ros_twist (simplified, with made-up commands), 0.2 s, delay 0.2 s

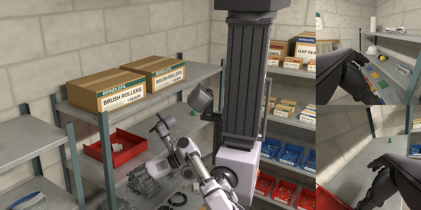R 599 -325 1501, 76 -4 -65, -7 -100 -2, 96, tips 15 -12 123, 26 105 125, 5 106 125, -16 107 122, -39 101 104. L 327 387 1674, 68 -10 -73, -41 -88 -26, 96, tips 15 12 123, 26 -105 124, 5 -106 125, -16 -106 122, -40 -102 103. Base. Camera -170 1283 2400, 39 -84 -38, -91 -41 -3

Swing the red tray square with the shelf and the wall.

right_twist: {linear: {x: -0.158, y: -0.024, z: -0.002}, angular: {x: -0.01, y: 0.00, z: 0.24}}
right_gripper: {position: 0.096}
right_thumb: {thumb_x: 0.000, thumb_y: 0.000, thumb_z: 0.000}
right_index: {index_x: 0.000, index_y: 0.000, index_z: 0.000}
right_middle: {middle_x: 0.000, middle_y: 0.000, middle_z: 0.000}
right_ring: {ring_x: 0.000, ring_y: 0.000, ring_z: 0.000}
right_little: {little_x: 0.000, little_y: 0.000, little_z: 0.000}
left_twist: {linear: {x: 0.000, y: 0.000, z: 0.000}, angular: {x: 0.00, y: 0.00, z: 0.00}}
left_gripper: {position: 0.096}
left_thumb: {thumb_x: 0.000, thumb_y: 0.000, thumb_z: 0.000}
left_index: {index_x: 0.000, index_y: 0.000, index_z: 0.000}
left_middle: {middle_x: 0.000, middle_y: 0.000, middle_z: 0.000}
left_ring: {ring_x: 0.000, ring_y: 0.000, ring_z: 0.000}
left_little: {little_x: 0.000, little_y: 0.000, little_z: 0.000}
cmd_vel: {linear: {x: 0.000, y: 0.000}, angular: {z: 0.00}}
